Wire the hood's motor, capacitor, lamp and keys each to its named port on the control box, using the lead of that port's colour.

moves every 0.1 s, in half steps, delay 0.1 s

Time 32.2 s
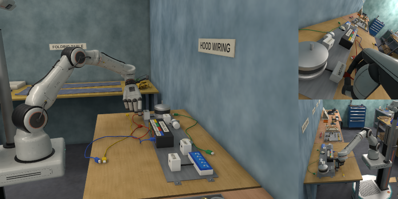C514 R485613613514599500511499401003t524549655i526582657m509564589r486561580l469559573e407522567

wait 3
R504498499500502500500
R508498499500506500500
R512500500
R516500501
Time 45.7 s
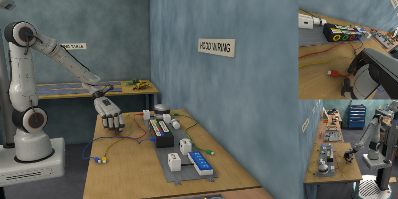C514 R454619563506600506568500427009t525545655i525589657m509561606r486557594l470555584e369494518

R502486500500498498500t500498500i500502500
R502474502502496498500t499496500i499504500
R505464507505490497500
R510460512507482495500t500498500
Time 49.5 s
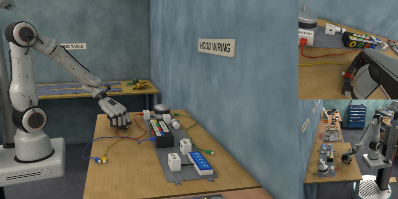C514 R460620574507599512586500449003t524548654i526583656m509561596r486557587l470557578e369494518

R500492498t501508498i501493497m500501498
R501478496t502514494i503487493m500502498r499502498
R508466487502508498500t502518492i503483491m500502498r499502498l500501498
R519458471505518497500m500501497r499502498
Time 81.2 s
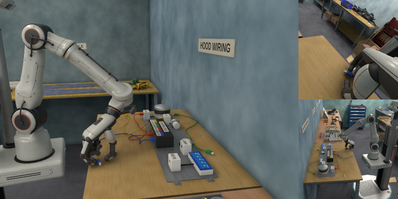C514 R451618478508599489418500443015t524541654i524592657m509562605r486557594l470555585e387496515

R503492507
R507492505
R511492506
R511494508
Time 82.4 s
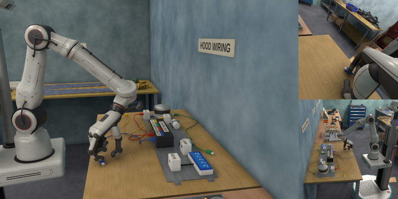C514 R457617483508599489420500440015t524541654i524592656m509562605r486557594l470555585e390497516

R494492497
R472488487
R453488478
R465492482
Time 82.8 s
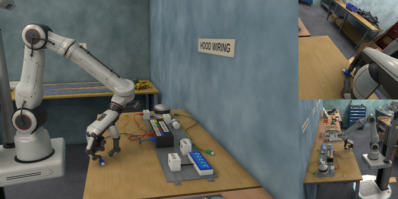C514 R451615480508599489420500440015t524541654i524592656m509562605r486557594l470555585e384496515

R487496494
hold
hold
R502502500500510500500
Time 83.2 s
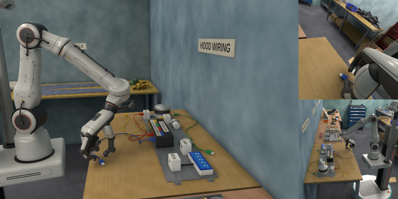C514 R450615480508599489420500440015t524541654i524592656m509562605r486557594l470555585e383496515

R502506498500518500500
R502508498500520500500
R500508498500518500500
R500514500500510500500
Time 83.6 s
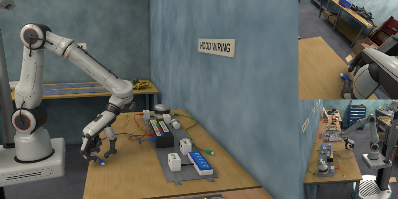C514 R450617479507599488412500452015t524541654i524592656m509562605r486557594l470555585e388497514

R498518500
R498516500
R498512500
hold
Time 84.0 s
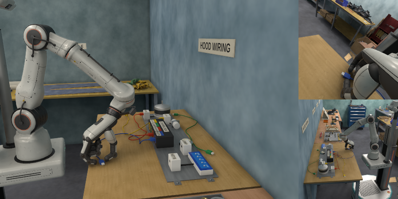C514 R450620479506599488412500453015t524541654i524592656m509562605r486557594l470555585e390497514

hold
Rt500502500i500498500
Rt500505500i500495500
hold
Rt500503501i500496501
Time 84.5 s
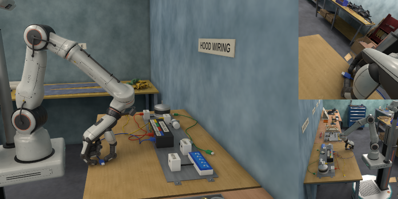C514 R450620479507599488412500453009t524545654i525588656m509562605r486557594l470555585e390497514

Ri500496501
Rt500502500i500495500
Rt500503500i501495500
Rt500503500i501495500
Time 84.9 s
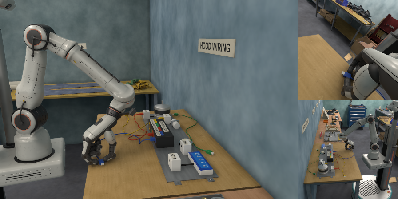C514 R450620479507599488412500453005t524547654i525584657m509562605r486557594l470555585e390497514

Rt500499500i500499500
Rt500501499i500498498m500500498r500500498l500500498
Rt500502499i500498498m500499495r500500496l501500496
Rt501504499i501496499r500500496l501501496
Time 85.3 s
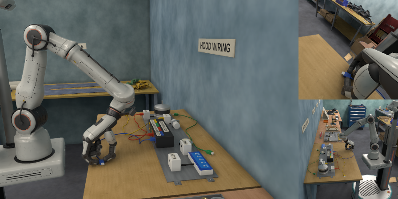C514 R450620479507599488412500453004t524547654i526583656m509562603r486557592l470556582e390497514

Rm500500495r500500496l501501496
Rm500500495r500500496l501501497
Ri500497499m500500496r500500496l500501497
R500498500t500505499i500496498m500500496r500501496l500501497
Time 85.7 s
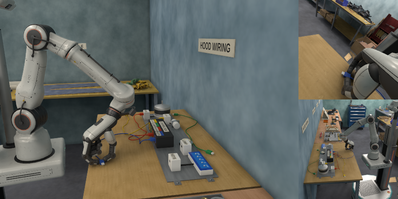C514 R450620479507599488412500453003t525547654i526582656m509561596r486557586l470557578e390497514

R502486500t501511496i501490495m500501497r499501497
R506474499500496498500t502517493i503484492r499501498l500501498
R515466494501486494500t502516493i503485492m500501497r499501497l500501498
R526466490502478490500t501511495i502489494m500501497r500501497l500501497
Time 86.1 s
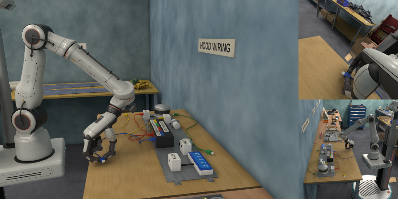C514 R452615479509599489414502449002t524548654i526582656m509562592r486558583l469558575e387496515

R535466486502472488500t501507497i501493496m500501497r500501497l500501497
R541470485502466488500m500501498r500502498
R547474484502464490500t502508497i502492496
R550478482499464492500t502510496i502490495r499502499
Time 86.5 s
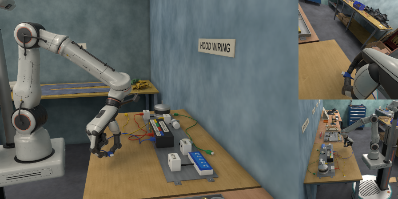C514 R462609476519598494429509430003t524548654i526582656m509564589r486560580l469559572e380495515

R556484481497464493500t501512495i502488494
R556488481497464495500t501514494i502487493
R558492481496462497500t502516493i503485492
R560496480496462499500t503517492i504483491
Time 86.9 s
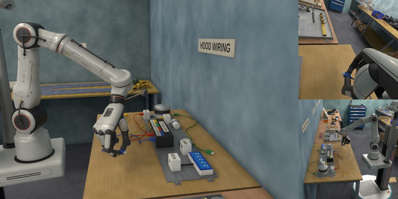C514 R474606472522597499452510413003t524549654i526582656m509564589r485561579l469560572e381495515

R562498480496464501500
R562500480494464501500
R560502480494464501500
R560506480494464501500
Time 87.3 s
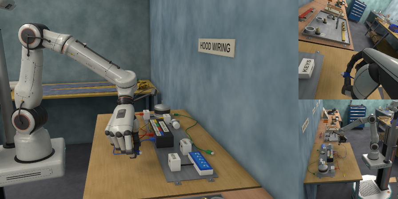C514 R488606468520598501478505403002t525549654i531581657m509564589r485561579l469560572e387496513

R560512482493464503500
R558516483493464505500
R553522485493468505500
R549524488493474503500
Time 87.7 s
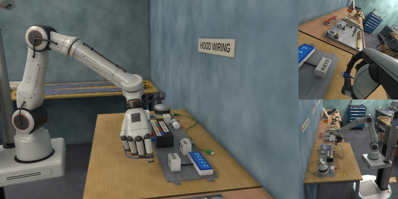C514 R501610464514599501505501400002t525549654i531581657m509564589r485561579l469560572e395499511

R539520494496484501500
R531514499498492500500
R516506501t504517492i498483490
R504500501t503513494i497487492m500500499r500501499
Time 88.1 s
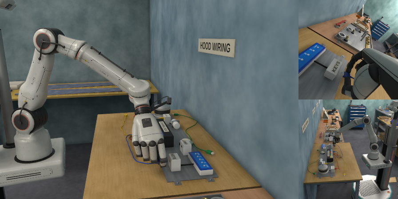C514 R508613463513599500513499401002t525549654i529581657m509564589r485561579l469560572e401501510

Rt503511495i499489494
Rt501508497i501494497
hold
hold
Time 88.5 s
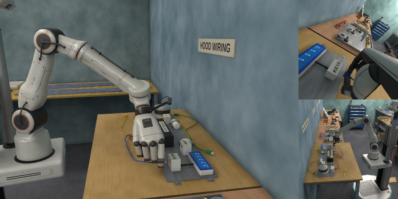C514 R508613463513599500513499401003t526548654i526582656m509564588r485561579l469560572e401501510

R504500501500490500500
R512498500500482500500
R512498500500488500500i501492496m500500501
R508498501i501493497
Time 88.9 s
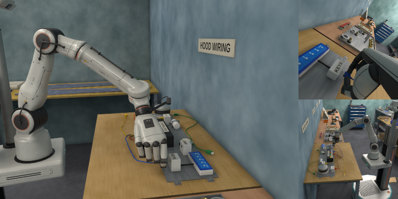C514 R510613463513599501521499402003t526548654i526582656m509564588r485561579l469560572e401501510

R504498501
R504498501
R506498503500504500500
R506498503500510500500
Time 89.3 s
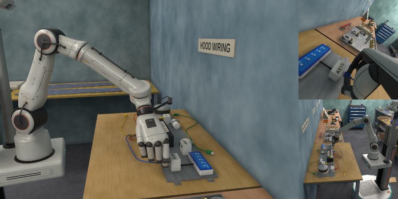C514 R511613463513599501520499402003t526548654i526582657m509564589r485561579l469560572e402502510

R508498503500512498500i501492496
R508500503500510500500t502510496i502490495
R508498503498506500500t503512495i502488494
Rt504514494i503487493
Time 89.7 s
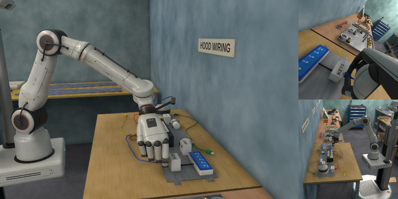C514 R512613464513599500512498401003t524549654i526582656m509564589r485561579l469560572e405503510

Rt504515493i503485492
R506500501t504517492i503483490
R506500501500498500500
R502500500500492500500i503483491
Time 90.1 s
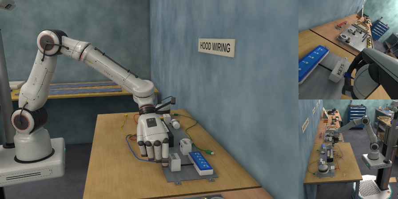C514 R512613464514599500512498401003t524549654i526582656m509564589r485561579l469560572e404503510

R498498500500488500500
R494498499500488502500
R490498498500490502500
R484498497t502513494i502488493m500500499
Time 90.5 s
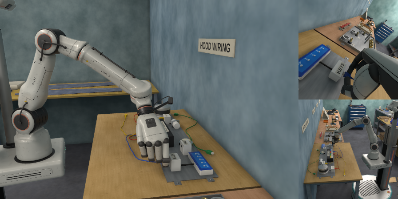C514 R511613463513599501521498402003t526549654i526581656m509564589r485561579l469560572e402501510

R480498499t502509497i502492496m500501498r500501499l500501499
R486498500t501507497i501493497m500501499
R494498499l501500500
Rl501499501
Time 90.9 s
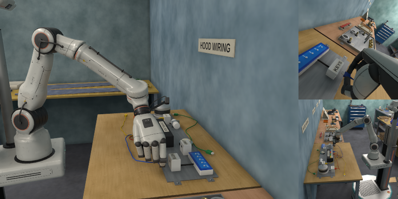C514 R508613463513599501521498402004t526548654i526582657m509565588r486562578l468560571e400500510

hold
Rm500499501r500499501
R500498500
R506498501501500496500
R512498502501502496500
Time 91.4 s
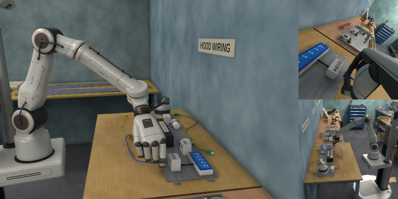C514 R509613463514599501521498402003t526548654i526582657m509564589r486561579l469559572e400501510

R510498502
R508498501
R506498501
R504498501500502498500
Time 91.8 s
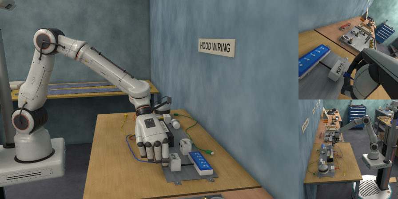C514 R511613463514599501520498402003t526548654i526582657m509564589r486561579l469559572e402501510

R504498503500506498500
R506500503500510500500
R506500503500510500500t501509496i502491495
R508498503500508500500t501511495i502489494
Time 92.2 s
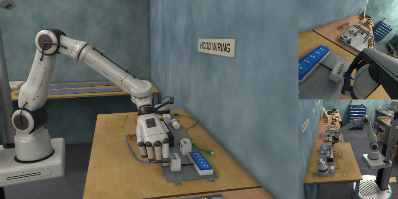C514 R512613464515599500514498401003t525548654i526581656m509564589r486561579l469559572e403502510

R506498501t502513495i502488494
R504498501500502500500t503515494i503486493
R502498500t503517493i503485492
Rt503517492i503484491
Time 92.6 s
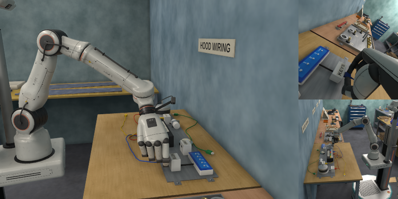C514 R512613464515599500511499401003t525549654i526582656m509564589r486561579l469559572e404502510

Rt503517492
R504498499500502500500
R508498499500504500500
R514498502
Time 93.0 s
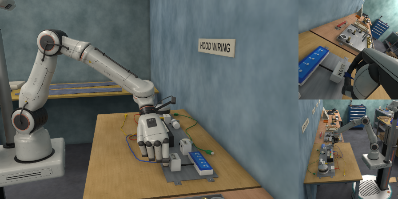C514 R513613464515599500510499400003t524549654i526581656m509564589r486561579l469559572e405503510

R516498503
R518498503500500502500
R518498503
R518498503
